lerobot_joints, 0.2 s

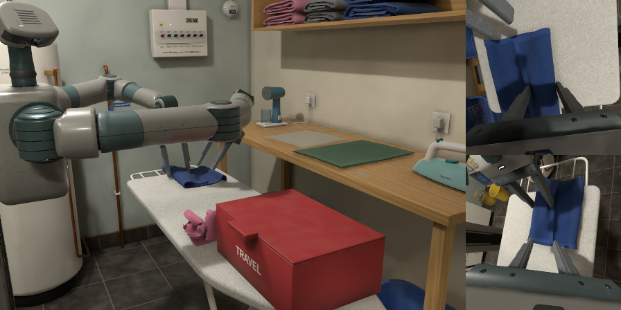R joints 90 11 -89 69 -60 88 -28, 605 61 960, -40 31 -86, 91 0 -42, 51. L joints 97 48 -103 119 -92 72 -19, 549 202 900, 9 -14 -99, -100 0 -9, 67. Torso joints 661. Base. Camera 38 -1261 1369, 44 86 -25, 89 -46 -2
{"right_j1.pos": 90.2, "right_j2.pos": 10.8, "right_j3.pos": -88.7, "right_j4.pos": 68.8, "right_j5.pos": -60.2, "right_j6.pos": 88.3, "right_j7.pos": -28.3, "right_grip.pos": 40, "left_j1.pos": 97.2, "left_j2.pos": 48.3, "left_j3.pos": -102.6, "left_j4.pos": 119.1, "left_j5.pos": -91.9, "left_j6.pos": 72.2, "left_j7.pos": -19.4, "left_grip.pos": 53, "t1.pos": 661.3, "forward.pos": 0.0, "left.pos": 0.0, "turn_left.pos": 0.0}

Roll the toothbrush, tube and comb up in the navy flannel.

{"right_j1.pos": 90.2, "right_j2.pos": 10.8, "right_j3.pos": -88.7, "right_j4.pos": 68.8, "right_j5.pos": -60.2, "right_j6.pos": 88.3, "right_j7.pos": -28.3, "right_grip.pos": 40, "left_j1.pos": 97.2, "left_j2.pos": 48.3, "left_j3.pos": -102.6, "left_j4.pos": 119.0, "left_j5.pos": -91.7, "left_j6.pos": 72.2, "left_j7.pos": -19.6, "left_grip.pos": 51, "t1.pos": 661.3, "forward.pos": 0.0, "left.pos": -0.1, "turn_left.pos": 0.0}
